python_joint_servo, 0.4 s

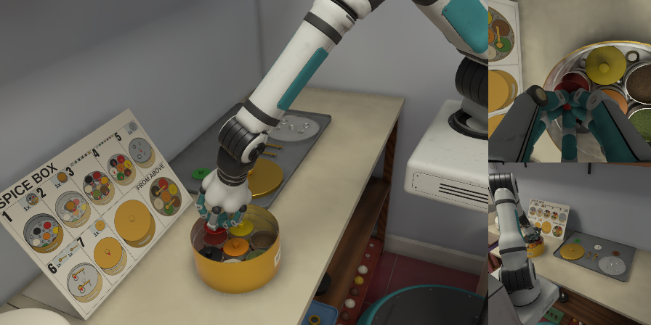R joints -50 36 102 -35 34 -60, 503 405 101, 38 -4 -92, -69 66 -31, 8, tips 0 -14 146, 9 -4 146, 6 8 145, -8 10 146, -15 -6 146. Torso joints 658. Base. Camera 1 960 708, 51 -68 -53, -83 -55 -9
arm.servo_j([-0.874, 0.625, 1.784, -0.613, 0.586, -1.052])
arm.gripper.move(0.008)
arm.move_thumb(0.000, -0.014, 0.146)
arm.move_index(0.009, -0.004, 0.146)
arm.move_middle(0.006, 0.008, 0.145)
arm.move_ring(-0.008, 0.010, 0.146)
arm.move_little(-0.015, -0.006, 0.146)
torso.move(0.658)
base.move(0.000, 0.000, 0.000)

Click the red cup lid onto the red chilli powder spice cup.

arm.servo_j([-0.860, 0.698, 1.767, -0.675, 0.531, -0.992])
arm.gripper.move(0.000)
arm.move_thumb(0.001, -0.006, 0.142)
arm.move_index(0.001, -0.003, 0.142)
arm.move_middle(-0.001, 0.000, 0.140)
arm.move_ring(-0.001, 0.002, 0.140)
arm.move_little(-0.004, -0.004, 0.141)
